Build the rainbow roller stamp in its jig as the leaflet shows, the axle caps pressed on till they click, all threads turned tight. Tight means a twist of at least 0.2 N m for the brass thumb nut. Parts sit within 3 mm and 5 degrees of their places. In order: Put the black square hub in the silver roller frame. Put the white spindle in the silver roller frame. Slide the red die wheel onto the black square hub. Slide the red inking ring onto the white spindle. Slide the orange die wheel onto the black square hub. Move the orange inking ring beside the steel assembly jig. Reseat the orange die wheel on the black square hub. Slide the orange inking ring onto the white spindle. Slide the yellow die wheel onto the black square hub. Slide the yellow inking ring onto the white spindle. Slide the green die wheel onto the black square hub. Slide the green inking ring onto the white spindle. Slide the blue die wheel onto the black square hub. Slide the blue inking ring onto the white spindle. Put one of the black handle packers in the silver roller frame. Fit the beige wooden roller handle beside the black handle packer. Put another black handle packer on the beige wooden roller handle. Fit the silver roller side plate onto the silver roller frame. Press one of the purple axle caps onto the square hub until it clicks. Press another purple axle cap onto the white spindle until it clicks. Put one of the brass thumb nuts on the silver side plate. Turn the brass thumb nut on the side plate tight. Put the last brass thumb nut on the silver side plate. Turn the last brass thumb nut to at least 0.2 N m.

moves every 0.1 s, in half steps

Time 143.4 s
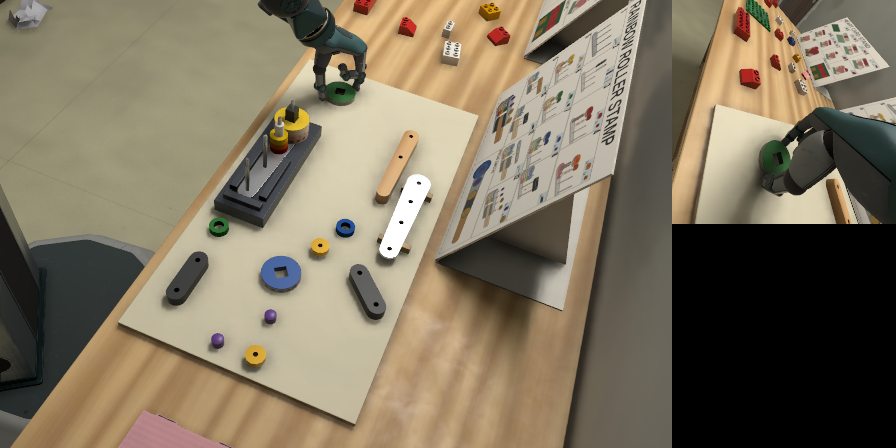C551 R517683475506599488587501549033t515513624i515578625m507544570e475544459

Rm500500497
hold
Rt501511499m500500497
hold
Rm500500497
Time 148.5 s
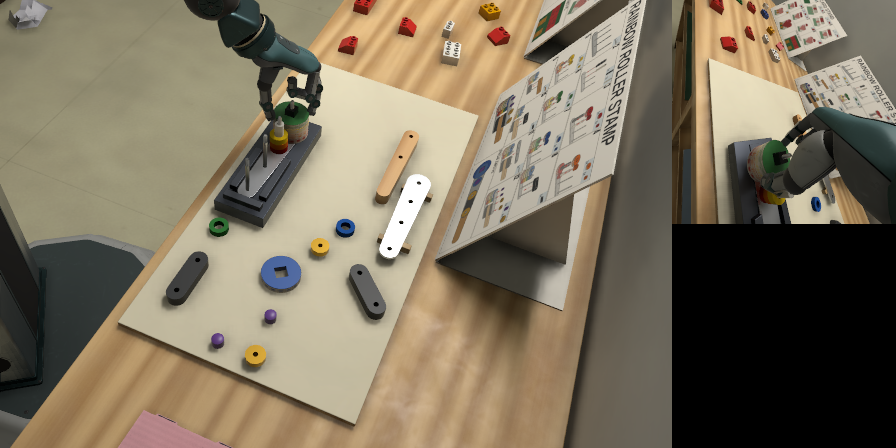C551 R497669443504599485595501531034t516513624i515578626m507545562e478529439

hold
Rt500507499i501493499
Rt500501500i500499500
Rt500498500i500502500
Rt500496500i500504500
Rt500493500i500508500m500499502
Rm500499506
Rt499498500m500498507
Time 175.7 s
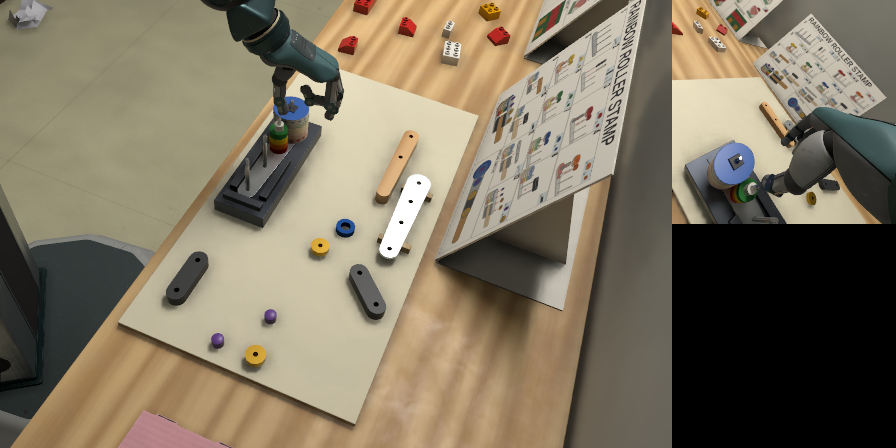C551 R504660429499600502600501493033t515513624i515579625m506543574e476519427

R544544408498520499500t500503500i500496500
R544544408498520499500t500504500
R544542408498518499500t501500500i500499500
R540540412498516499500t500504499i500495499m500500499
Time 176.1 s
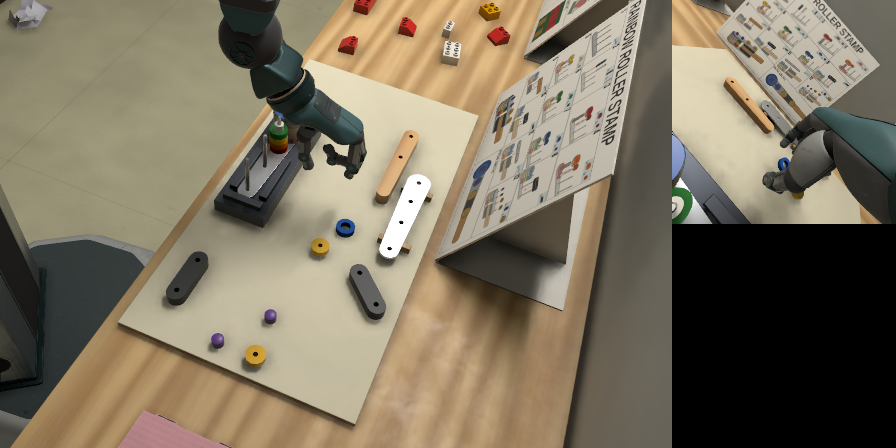C551 R513669411500600501598501479028t515516624i515576626m506543575e477529414

R535534424498514499500t500502500i500499500
R525524443498508499500t500504500i500497500
R515514463498504499500t500500501i500502500
R505506483m500500501
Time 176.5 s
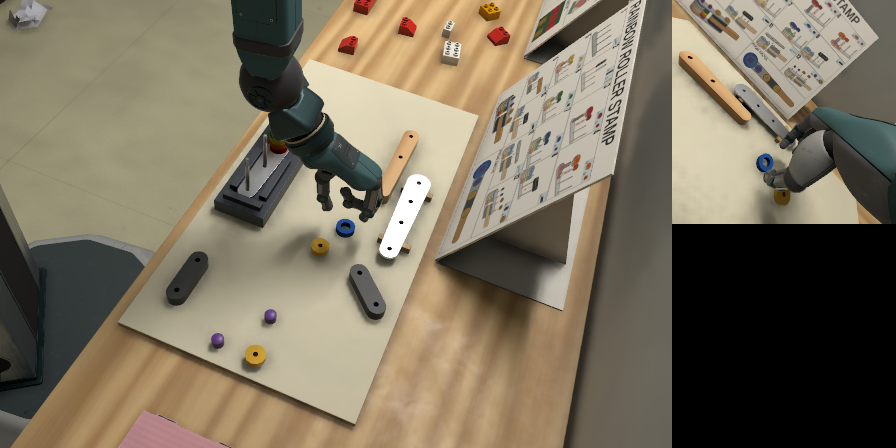C551 R519675398499600500596501472024t515519624i515573625m506543574e476536407

R500502494500502500500t500499500
hold
hold
R500500500
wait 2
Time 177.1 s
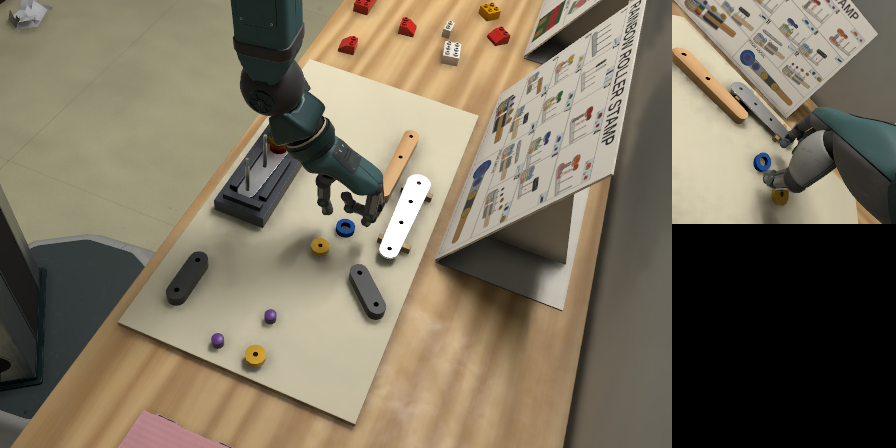C551 R519675398500600500596501472026t515518624i515575625m506543575e476536406

R501508503
R501516503500498500500
R500526504
R502532505t500505500i500496500
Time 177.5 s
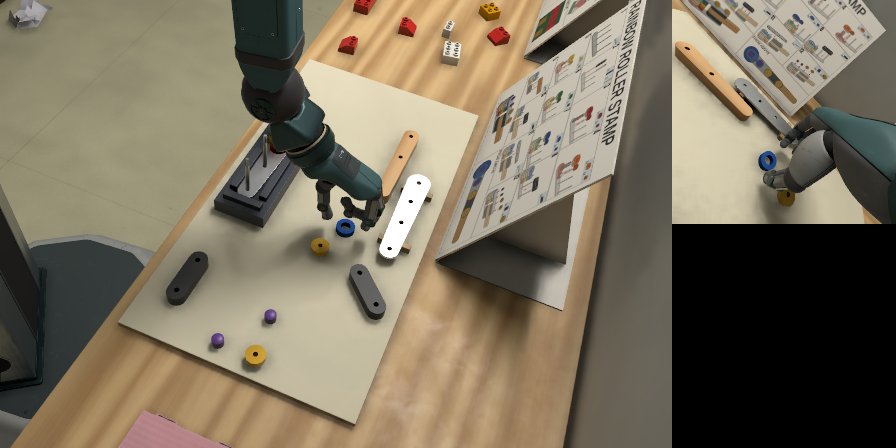C551 R519680398499600500596501473026t515518624i515575625m506543575e476539407

R501530507
R500520504t500505500i500496500
R499510502t500504500i500496500
Rt500504500i500496500
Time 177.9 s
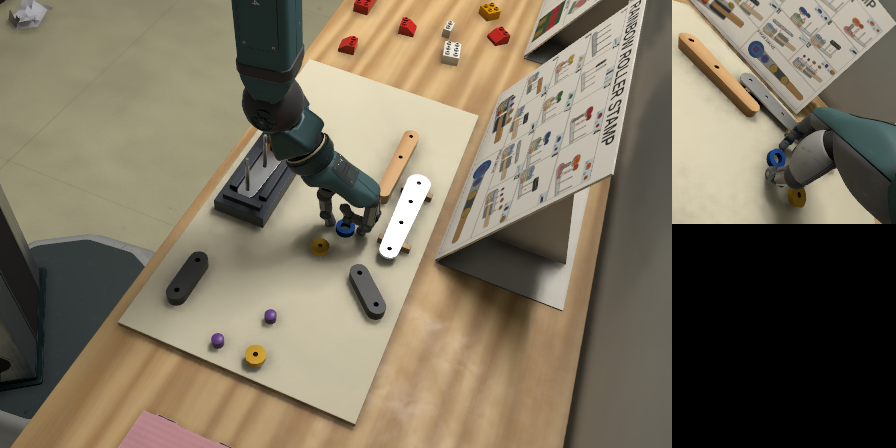C551 R519683399499600500596501473017t515524624i516570625m506543575e476544407

Rt500504500i500496500
Rt500504500i500496500
R500500500t500504500i500496500
Rt500501500i499500500
Rt500504499i500496499m500500498
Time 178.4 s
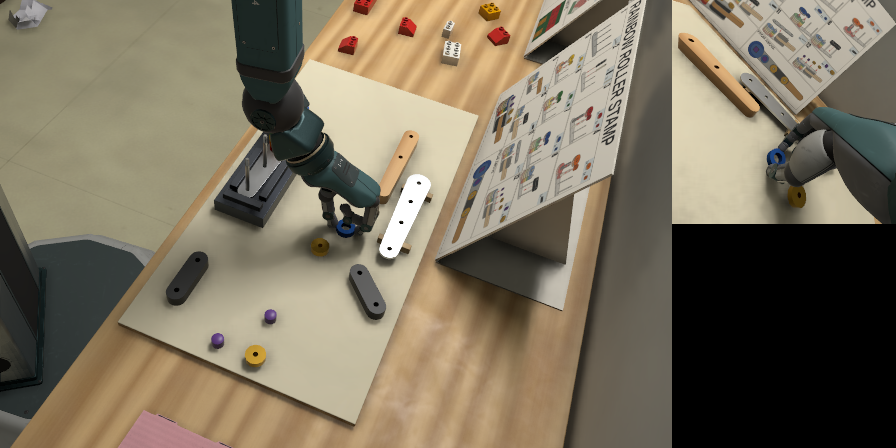C551 R519683399500600500596501473013t515527625i515567626m506543575e476544407

Rt500508498i501493498m500500497
Rt500507498m500500497
Rt500508498i501492498m500500497
R500498500m500500497
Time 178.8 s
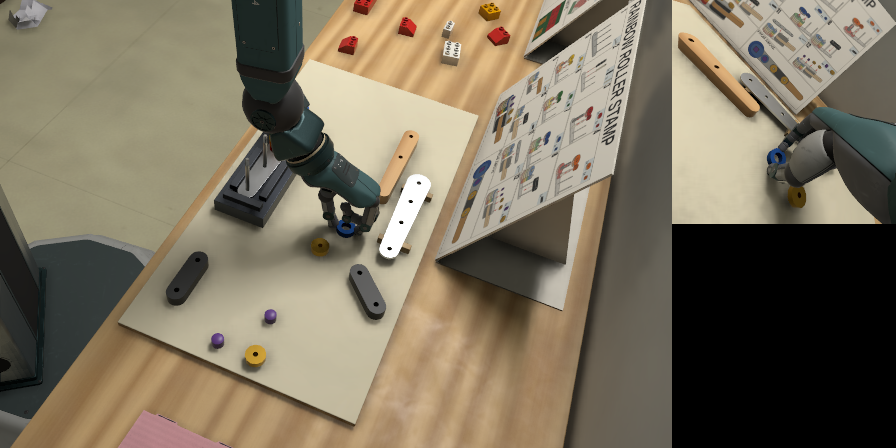C551 R519683399500600500596501473011t515528624i516566625m506544571e476544407

R500488500m500500497
R499476504500498500500m500500497
R487464516500496500500
R471458534500494500500m500500497
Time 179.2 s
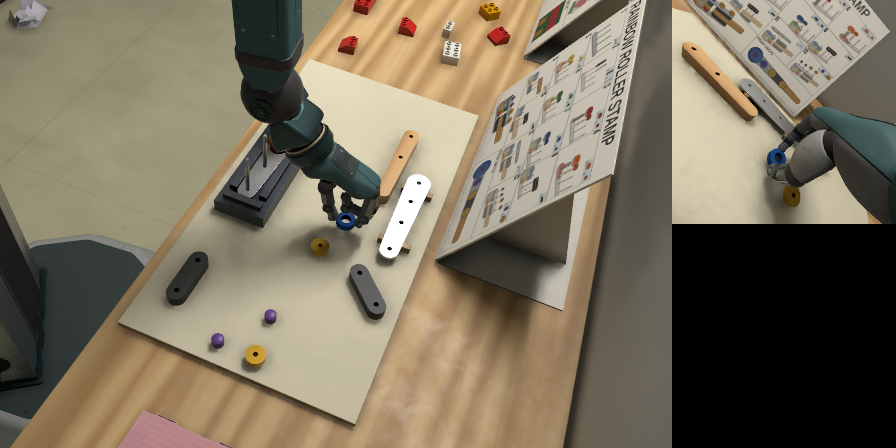C551 R518679400499600500597501474011t515528624i515566625m506544567e477539408

R455452553500490500500
R444450568500488500500m500500497
R438450572500486500500
R438450574500484500500
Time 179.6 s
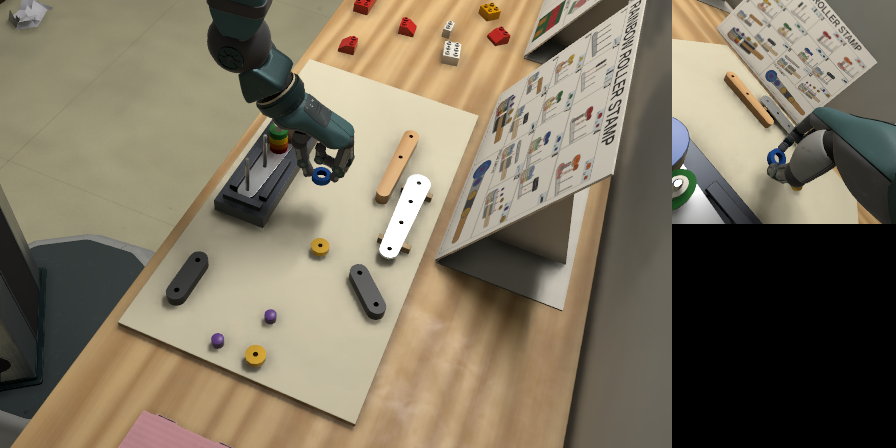C551 R507668413500600500598500482011t515528624i515566625m507544564e477527415

R440450575502484501500t501508498m500501499
R442454574501484503500
R450464564501484503500
R461476549500488500500
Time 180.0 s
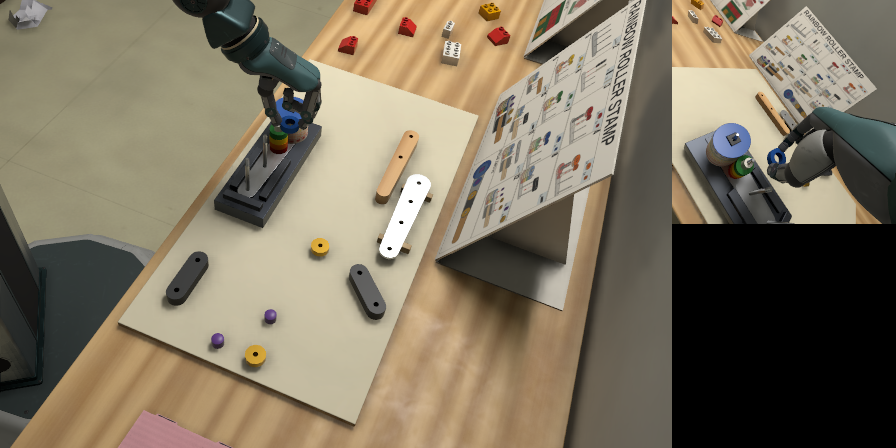C551 R495658427500600500600500494012t515529624i515566625m507545563e475518425

R477496531500492500500
R490512515
R497512507
hold
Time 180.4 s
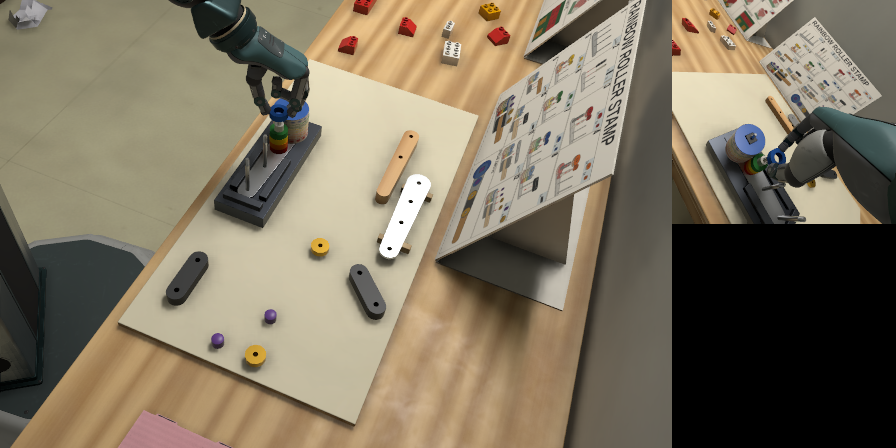C551 R492659431500600500600500498012t515529624i515566625m507545563e476519428

R499500502500500500500
R500500500
hold
hold
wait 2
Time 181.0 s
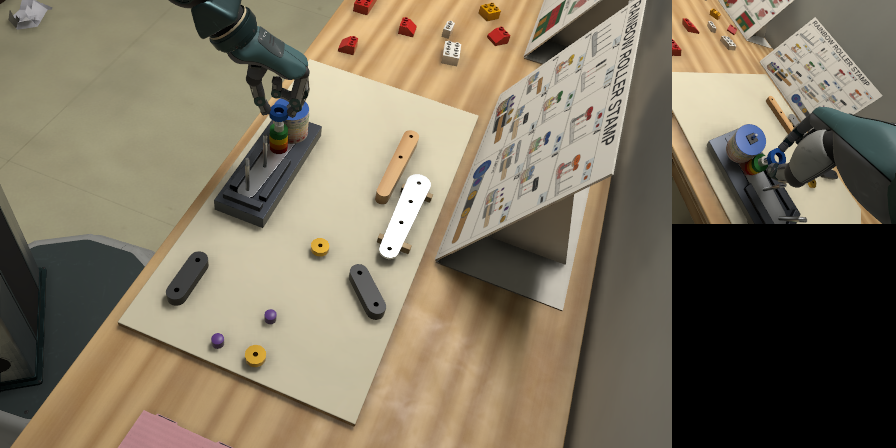C551 R492659432500600500600500498012t515529624i515566625m507545563e476519428

hold
R499502502
R500504504
R500506506500498500500
R501506507
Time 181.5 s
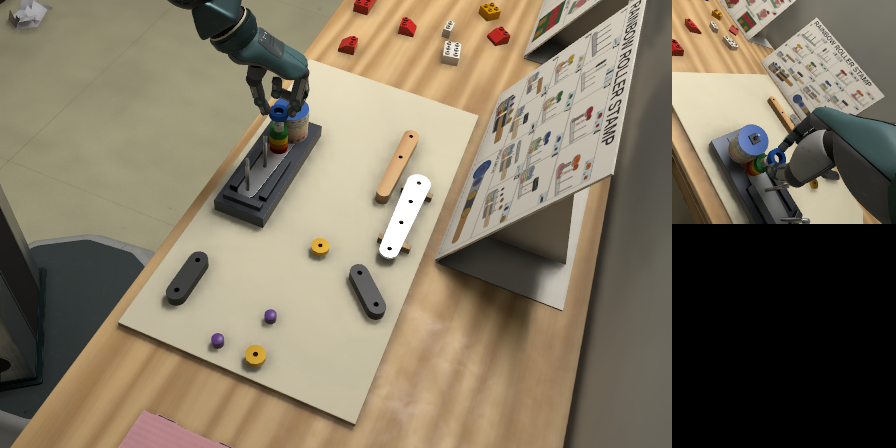C551 R492660433500600500600500499012t515529624i515566625m507545563e476520429

R500508504500498500500
R499510504
R499510502
R500510500
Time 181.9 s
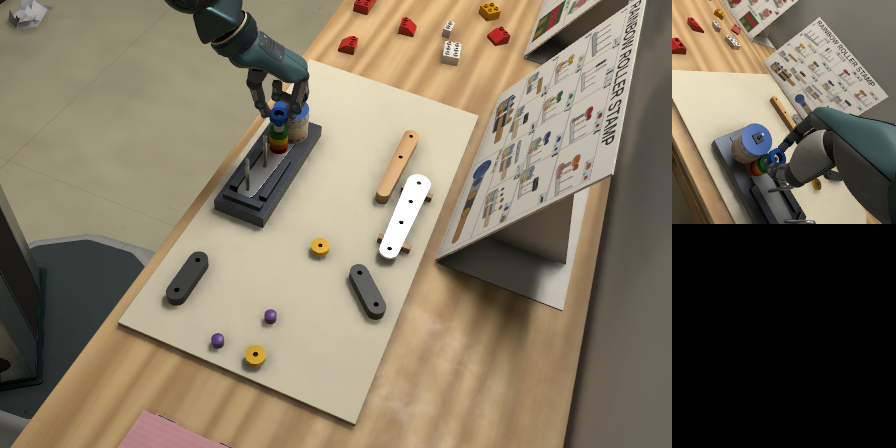C551 R492662433500600500600500499012t515529624i515566625m507545563e477522430

R500510500
R500510500
R500510500
R500510500
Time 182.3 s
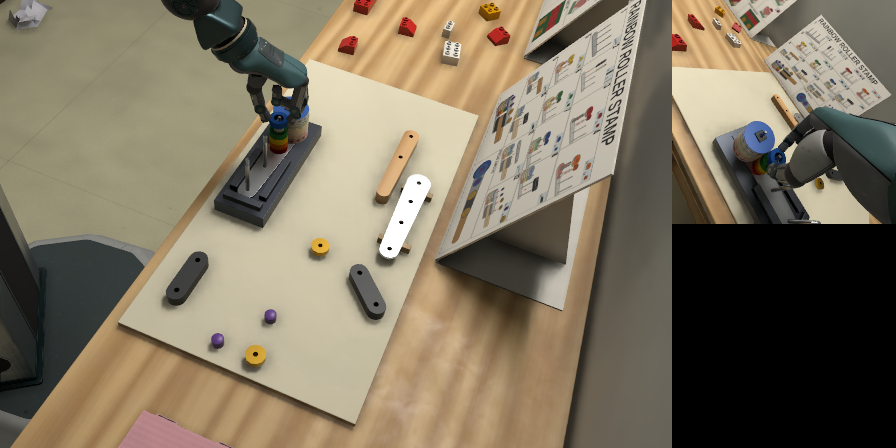C551 R492664433500600500600500499012t515529624i515566625m507545563e477524429

R500510500
R500510500
R500512500
R500514500
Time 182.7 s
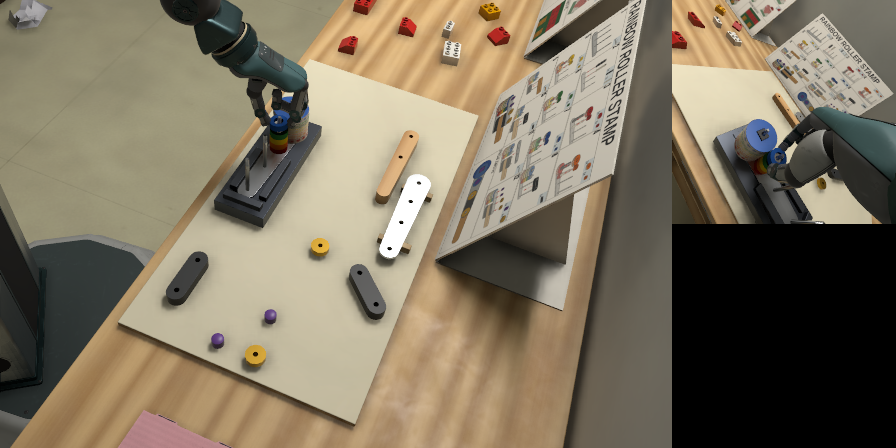C551 R492666433500600500600500499012t515528624i515566625m507545563e478526430

R500510500
hold
hold
hold
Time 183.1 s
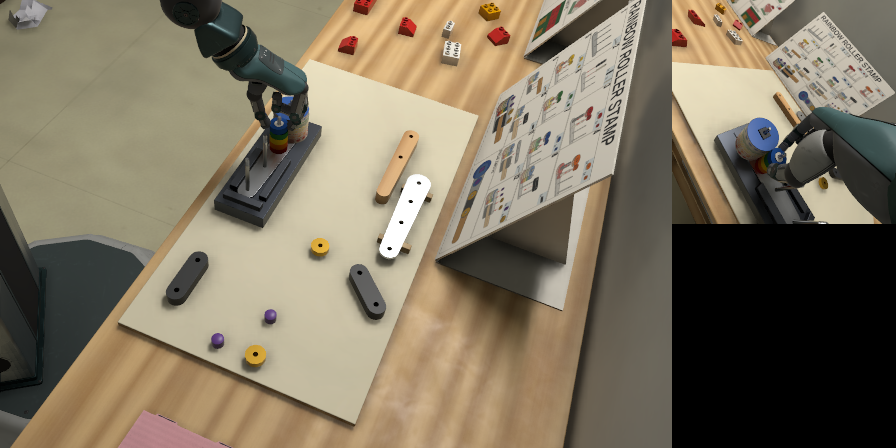C551 R492667433500600500600500499012t515528624i515566625m507545563e478527429

Rt501506499i501494499
Rt500502500i500498500
Rt500499500i500501500
Rt500497500i500503500
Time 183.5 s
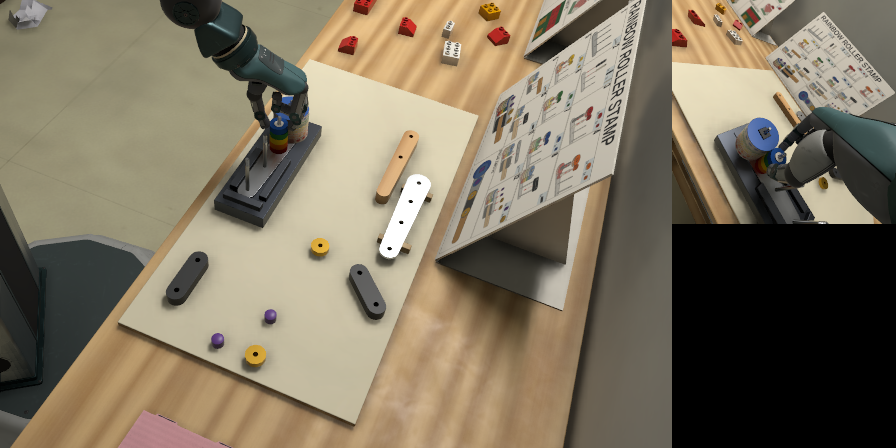C551 R492667433500600500600500499014t515527624i515568625m507545563e478527430

Rt500495500i500504500
Rt500493500i500506500m500499504
Rt500495500i500503500m500499507
Rm500499507
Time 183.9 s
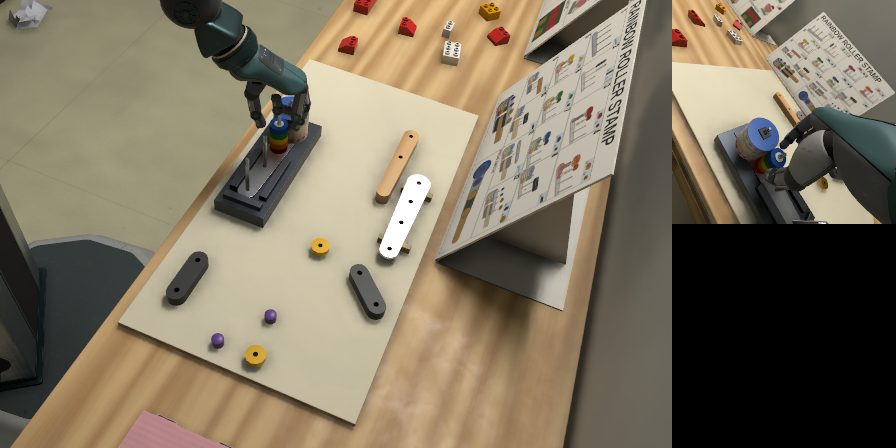C551 R492667433500600500600500499022t515521624i515573625m507543568e478527430

Rm500500506
Rm500500504
hold
hold
Rm500500501
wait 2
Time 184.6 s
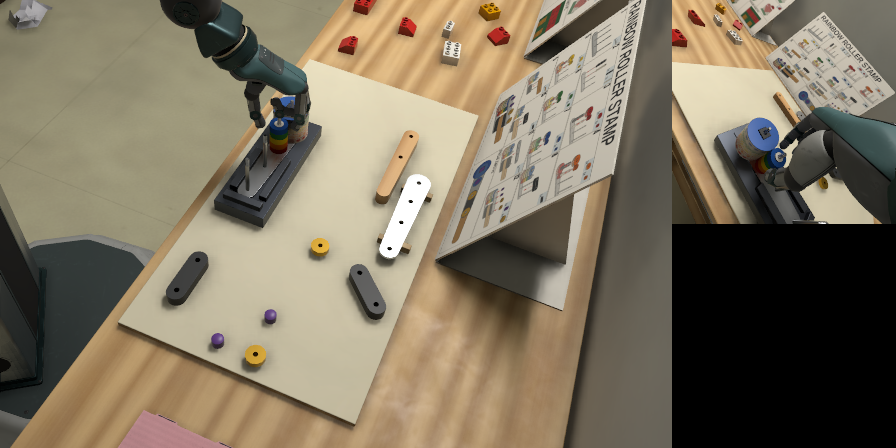C551 R492667433500600500600500499022t515521624i515573625m507543574e478527430

R500488500
R500474500
R501456498
R502446494500502500500t501494500i500506500
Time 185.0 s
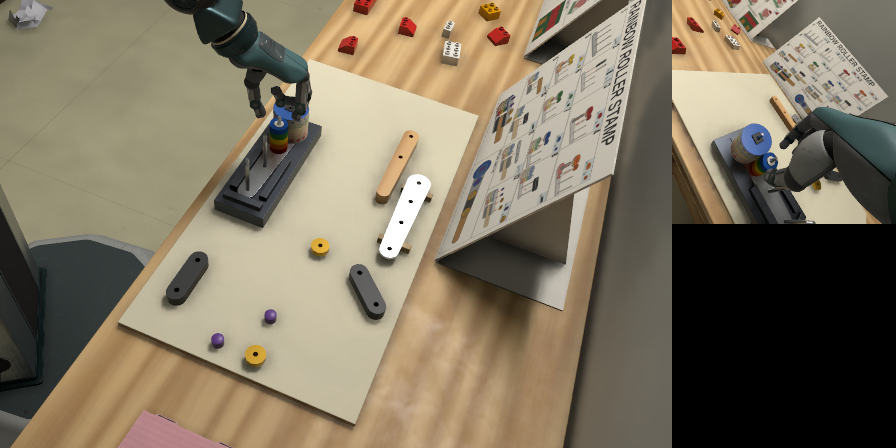C551 R492660433500600500600500499023t515520624i515573625m507543574e477522429

R512456477500506500500t500484500i500516500
R524478458500512500500t500485500i500515500
R535502434500518500500
R543520420500520500500
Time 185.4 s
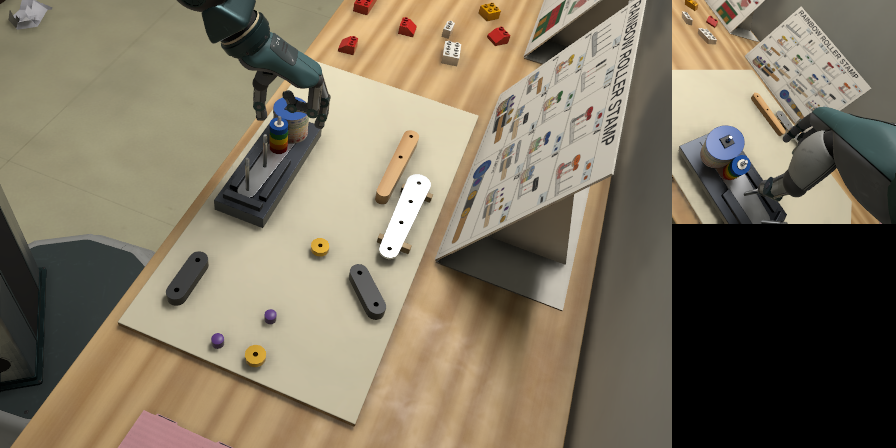C551 R498657423500600500599500489046t515505624i515589625m507543574e474516423

R546528413500522500500
R547530409500520500500
R546530408500520500500
R546530407500518500500
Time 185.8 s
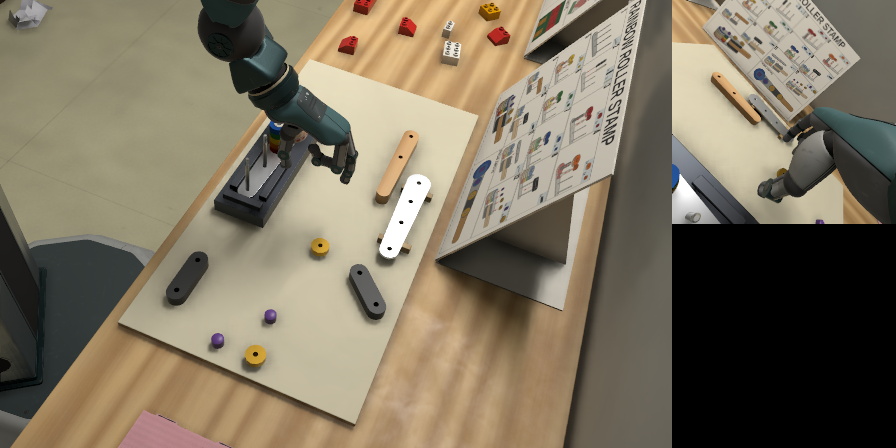C551 R508664404499600501596501474047t515504624i515589625m507543574e474522411

R546530407498516499500
R546530408498516499500
R546530408500516500500
R545528410498514499500
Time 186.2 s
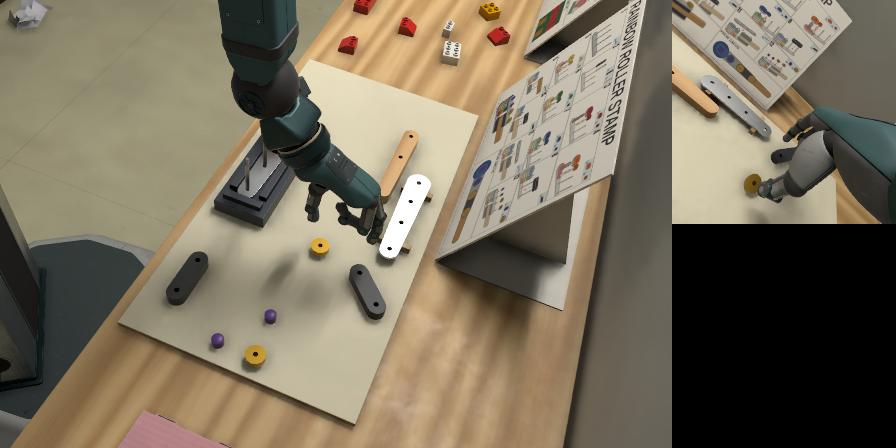C551 R518670385499600501593501463047t515504624i515589625m507543574e473530400

R540526417498512499500
R536522428498510499500
R525516448498508499500
R513510467
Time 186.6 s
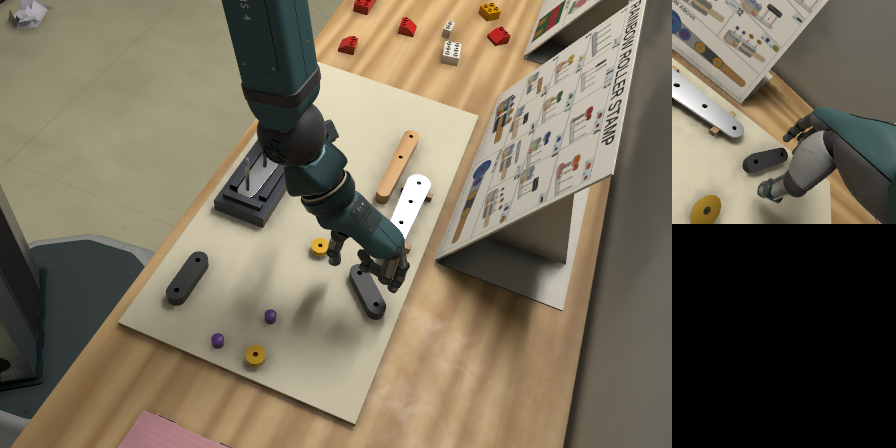C551 R525675372499600500590501457047t515504624i515589625m507543574e471538394

R507504483
hold
hold
hold
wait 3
